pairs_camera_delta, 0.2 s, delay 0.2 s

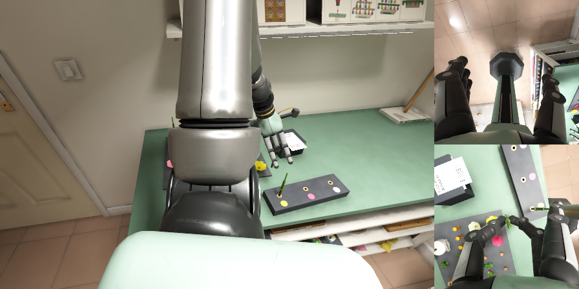R 210 8 694, 41 72 57, 1 62 -79, 2, tips 0 -9 145, 23 82 144, 0 11 146, -23 82 144. L -433 291 135, 0 76 65, 7 -65 76, 126, tips 0 76 145, 23 -74 147, 0 -74 147, -23 -74 147. Base. Head -86 41. Camera 643, 0 -76 -65

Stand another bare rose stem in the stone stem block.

R: position x=+40 y=+19 z=-19 rotation rx=+0.0 ry=-0.1 rz=+0.1 grip=-2 thumb thumb_x=+0 thumb_y=+12 thumb_z=-6 index index_x=+0 index_y=+5 index_z=-4 middle middle_x=+0 middle_y=-18 middle_z=-8 ring ring_x=+0 ring_y=+5 ring_z=-4 | L: position x=+1 y=+0 z=-1 | base forward=+0 left=+0 turn_left=+0.0
